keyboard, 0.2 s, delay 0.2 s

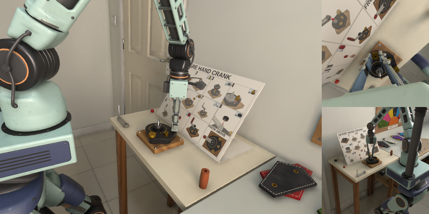R 72 344 650, 1 100 0, -8 0 -100, 24. Base. Camera 416, 2 39 92, 100 -5 0

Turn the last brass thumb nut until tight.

> e26 x10
